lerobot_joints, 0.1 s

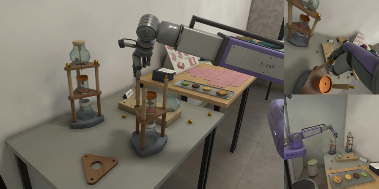R joints -17 104 109 -37 -93 70, 670 72 310, 1 -2 -100, 51 -86 2, 10, tips 15 35 122, 24 58 122, 7 60 122, -8 29 66, -17 31 59. Torso joints 602. Base. Camera 355 849 587, 32 -86 -40, -93 -36 2
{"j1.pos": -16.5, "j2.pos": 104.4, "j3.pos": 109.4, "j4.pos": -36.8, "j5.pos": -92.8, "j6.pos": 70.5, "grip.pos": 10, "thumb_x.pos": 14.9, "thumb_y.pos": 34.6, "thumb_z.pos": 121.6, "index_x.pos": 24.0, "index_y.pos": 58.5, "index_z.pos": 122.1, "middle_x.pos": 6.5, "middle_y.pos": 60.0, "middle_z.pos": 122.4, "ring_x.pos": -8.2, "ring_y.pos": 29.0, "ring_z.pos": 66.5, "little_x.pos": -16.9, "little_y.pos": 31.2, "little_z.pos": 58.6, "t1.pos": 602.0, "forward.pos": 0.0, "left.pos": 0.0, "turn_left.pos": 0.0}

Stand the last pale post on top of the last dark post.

{"j1.pos": -16.2, "j2.pos": 104.1, "j3.pos": 109.1, "j4.pos": -36.5, "j5.pos": -92.5, "j6.pos": 70.4, "grip.pos": 0, "thumb_x.pos": 15.9, "thumb_y.pos": 44.1, "thumb_z.pos": 118.6, "index_x.pos": 23.0, "index_y.pos": 56.3, "index_z.pos": 121.4, "middle_x.pos": 6.4, "middle_y.pos": 54.1, "middle_z.pos": 120.5, "ring_x.pos": -8.3, "ring_y.pos": 29.0, "ring_z.pos": 63.6, "little_x.pos": -16.4, "little_y.pos": 31.2, "little_z.pos": 58.2, "t1.pos": 601.7, "forward.pos": 0.0, "left.pos": -0.2, "turn_left.pos": 0.0}
